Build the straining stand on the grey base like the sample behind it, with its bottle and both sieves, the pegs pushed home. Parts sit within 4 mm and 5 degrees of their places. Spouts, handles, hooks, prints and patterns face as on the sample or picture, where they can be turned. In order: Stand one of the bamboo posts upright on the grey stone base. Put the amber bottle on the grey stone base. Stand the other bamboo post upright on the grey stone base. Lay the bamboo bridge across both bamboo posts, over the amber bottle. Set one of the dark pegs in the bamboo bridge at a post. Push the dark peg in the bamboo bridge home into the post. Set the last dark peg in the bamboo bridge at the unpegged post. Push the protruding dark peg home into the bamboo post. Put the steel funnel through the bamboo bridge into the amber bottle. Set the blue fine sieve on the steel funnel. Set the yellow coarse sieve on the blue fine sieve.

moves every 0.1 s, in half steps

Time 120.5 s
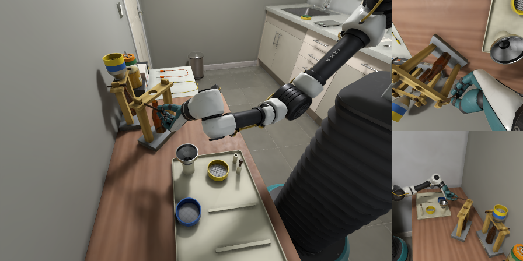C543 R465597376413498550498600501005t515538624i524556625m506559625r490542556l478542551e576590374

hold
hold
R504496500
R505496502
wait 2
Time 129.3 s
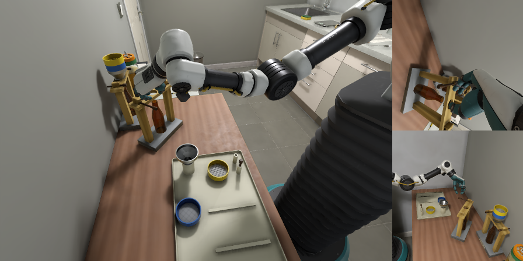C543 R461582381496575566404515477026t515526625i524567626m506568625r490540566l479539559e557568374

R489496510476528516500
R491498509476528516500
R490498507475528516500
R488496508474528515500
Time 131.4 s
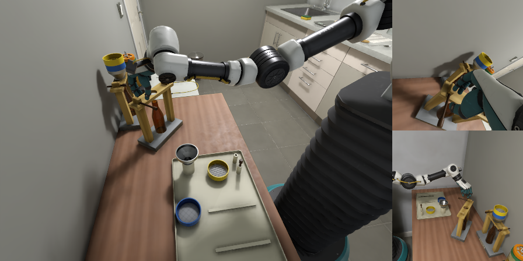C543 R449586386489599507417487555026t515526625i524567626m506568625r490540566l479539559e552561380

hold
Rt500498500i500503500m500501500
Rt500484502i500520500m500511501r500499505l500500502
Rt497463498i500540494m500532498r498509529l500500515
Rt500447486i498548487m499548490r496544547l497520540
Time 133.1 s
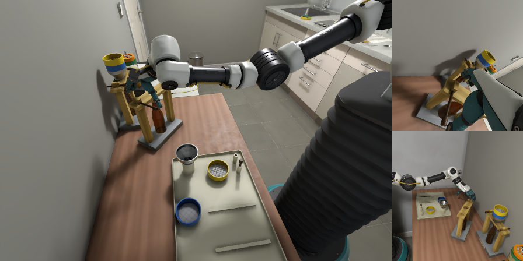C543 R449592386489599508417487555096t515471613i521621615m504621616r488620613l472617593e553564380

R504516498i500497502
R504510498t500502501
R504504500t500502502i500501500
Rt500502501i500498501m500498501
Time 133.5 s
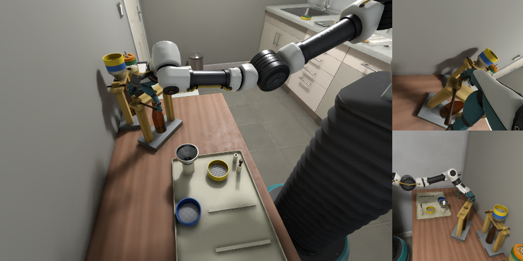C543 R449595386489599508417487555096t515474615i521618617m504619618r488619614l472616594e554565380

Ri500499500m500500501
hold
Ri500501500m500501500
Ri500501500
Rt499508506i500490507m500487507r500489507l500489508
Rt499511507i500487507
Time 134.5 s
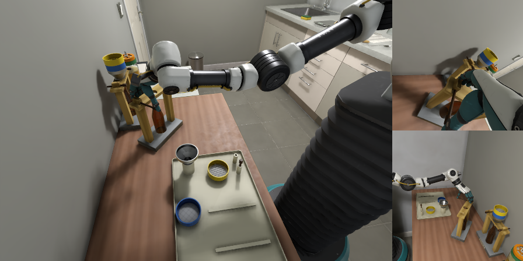C543 R449595386489599508417487555096t514482621i521606624m504600625r488601621l472600604e554565380

Rt501541506i499484504m500497501
Rt502548502i499474505m500490501
Rt502538501i499472505m500492501
Rt502534496i499467504m500488500r500493500l501494503
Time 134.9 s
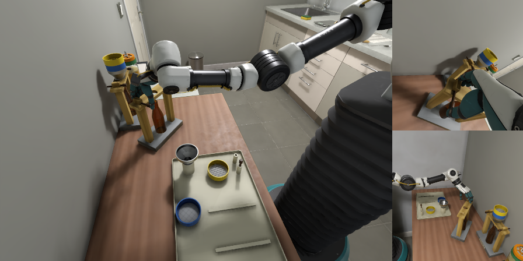C543 R449594386489599508417487555067t515516627i521600625m504594626r488602622l472602604e554564380

Rt502530492i499462499m500483499r500489500l501491504
Rt500483496i500492499m500497499r500489500l500492504
Rt500466496i500502497m500510499r499500500l500501500
Rt501464496i500505498r500504500l500503499
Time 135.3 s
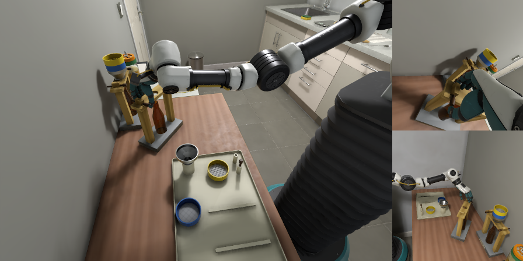C543 R449594387489599508417486555065t515510624i521591625m504588625r488592622l472594608e554564380

Rt500484499i500505499m500508500
Rt500501501
Rt500507502
Rt500505501
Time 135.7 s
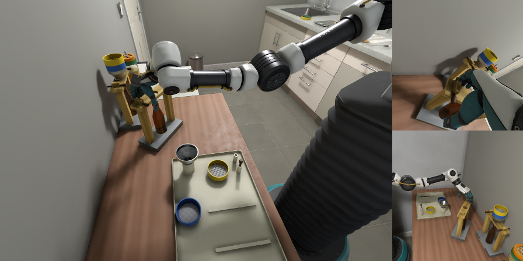C543 R449595386489599508417487555086t515496624i521596624m504596625r488596622l472597606e554565380

R501496502
R499496503i500500501
R497494504499500503500
R496492502
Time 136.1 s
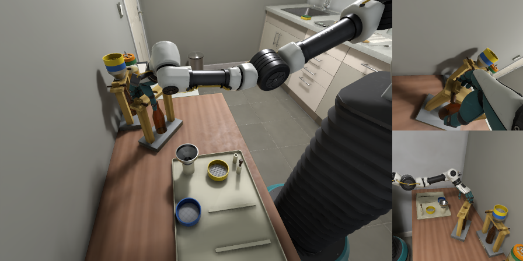C543 R448595387489599507417487555084t515498624i521597625m504596625r488596622l472597606e553564380

R497492504502502504500
R495492504i500499500
hold
R500494500
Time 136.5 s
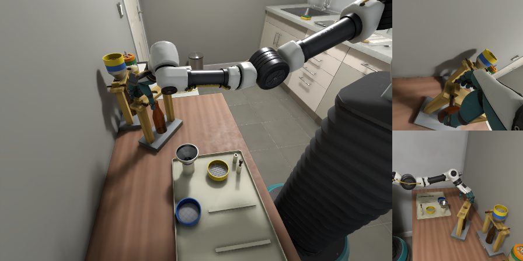C543 R447594388487599508418485555083t515498624i521596625m504596625r488596622l472597606e553562380

hold
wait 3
R503496501501502502500t500506500i500494500m500494500r500494500l500495502
R499496503502502504500t500513500i500488500m500488500r500488500l500490503
R497496504502502504500t500512500i500488500m500488500r500488500l500490502
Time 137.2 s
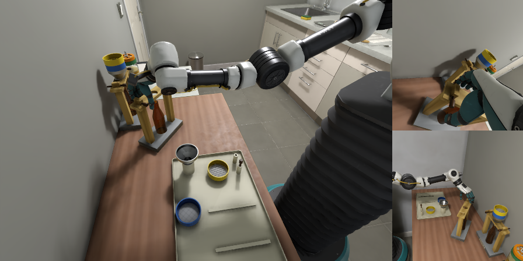C543 R446594388487599509419484556071t515503624i521590625m504590625r488590622l472592608e553562380

R499494503502502504500t500512500i500489500m500488500r500489500l500492501
R499494503502502504500t500505500i500497500m500499500r500494500l500495500
R499496503502502504500t501518498i500491499m500496499r500495500l500495500
R497496504502502504500t503534493i500483498m500493499l500496500
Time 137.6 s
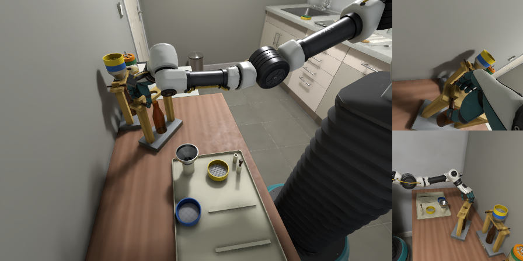C543 R445594389485598510420482557054t515512624i521582625m504582625r488580622l472582609e552562379

R497494504502502504500t504543488i499477496m500489498
R497494504t504537489i499478496m500493498
R497494504504500503500t500498500i500494500m500504501r500501500l500501500
Ri500491500m500506502
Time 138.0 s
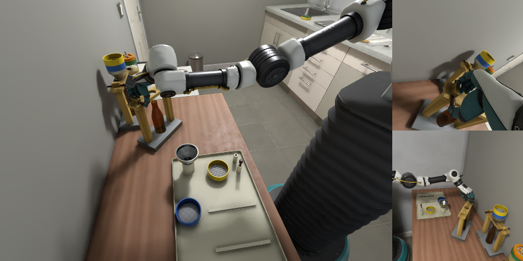C543 R444594389484598511420480557046t515518624i521585626m504573623r488578622l472580609e552560379

R501494502t499496501i500490500
Ri500491499
R503496501501500502500t500503500i500492499
Rt500505500i500493499
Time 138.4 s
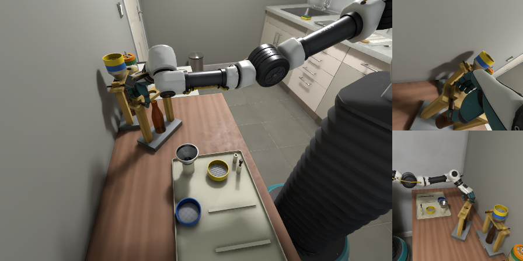C543 R443594389483598512421479557054t515510625i521579625m504578625r488579622l472581609e552560379

Rt500506499
Rt500508499
Rt501509499i499493499
Rt501506500i499495500m500499500r500496500l500496500
Rt501514499i499492499m500497499r500494500l500494500
Rt502523497i500488498m500494499
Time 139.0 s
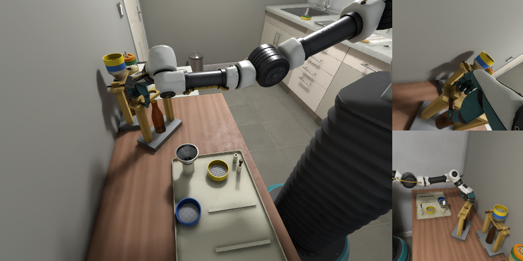C543 R443594389483598512421479557052t514511624i521579626m504576625r488575622l472576609e552560379

Rt502525496i500486498
R504494500t502522497m500496500r500498500l500498500
R504492500t500502500i500497500m500505501r500505500l500506500
Rt500502500i500496500
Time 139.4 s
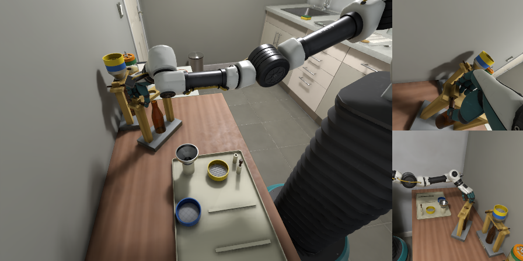C543 R443594389483598512421479557051t515513624i521582626m504575625r488575622l472578609e552560379

Rt500503500
R506494499t500505500i499494499m500502500
hold
Rt500507500i499493499
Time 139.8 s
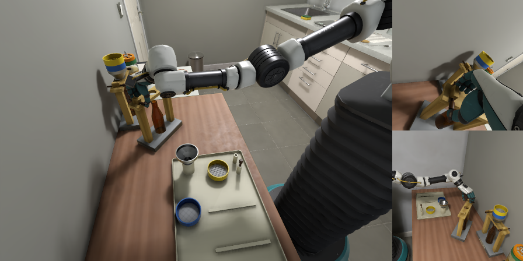C543 R444594389483598512421479557053t514511625i521581625m504578625r488578622l472581609e552560379

Rt501508500
Rt501497500i500504500m500510500r500511500l500509500
Rt501491500i500510500m500514500r500515500l501511499
Rt501490500i500512500
Rt500492500l500505498
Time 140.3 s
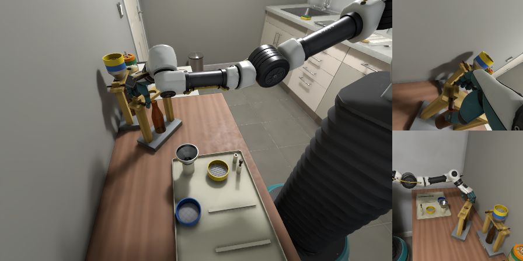C543 R444594389483598512421479557073t515503625i521591625m504591625r488592622l473591609e552560379

Ri500503500
Rt500499500
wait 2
R504484500
R504472500
R504458500
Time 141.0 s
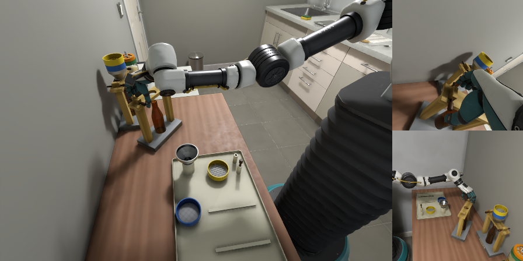C543 R444592389483598512421479557076t515501625i521593625m504592625r488593622l473592608e552560379

R504456500
R504458498
R504466498
R504478498
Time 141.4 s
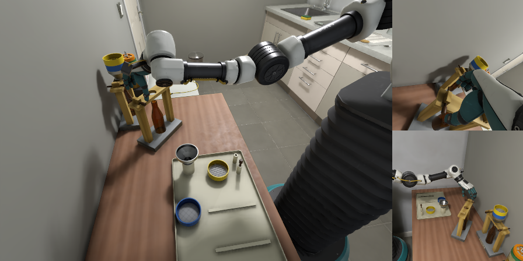C543 R444585389483598512421479557076t515501625i521593625m504592625r488593622l473592608e551558379

hold
hold
R504496500
hold
R509496496500496500500
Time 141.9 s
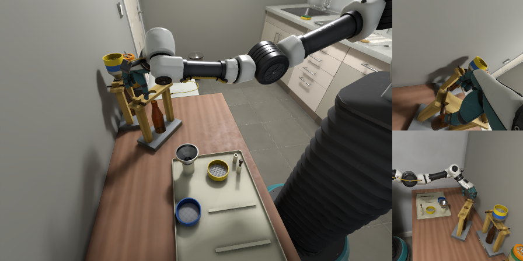C543 R444584389483598512421479557076t515501625i521593625m504592625r488593622l473592608e551558379

R516496488501490497500
R529494477504484494500
R538494469505476491500
R549498464505468491500
